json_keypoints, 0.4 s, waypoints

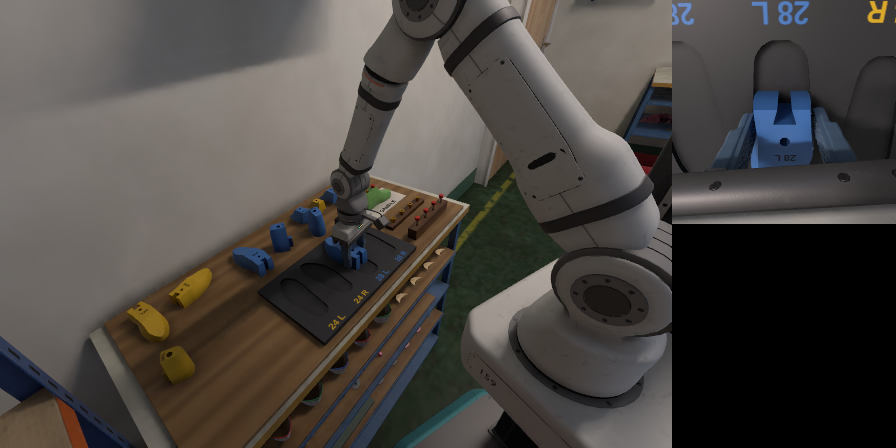R 171 -451 47, 0 0 -100, 91 42 0, 52. Base. Camera 462 78 589, -34 -74 -58, -88 47 -8
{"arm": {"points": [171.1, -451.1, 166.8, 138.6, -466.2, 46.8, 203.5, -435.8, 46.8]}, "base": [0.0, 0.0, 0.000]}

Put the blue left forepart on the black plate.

{"arm": {"points": [171.7, -455.5, 165.0, 146.8, -465.9, 44.7, 197.7, -442.5, 45.2]}, "base": [-0.1, 0.0, 0.000]}
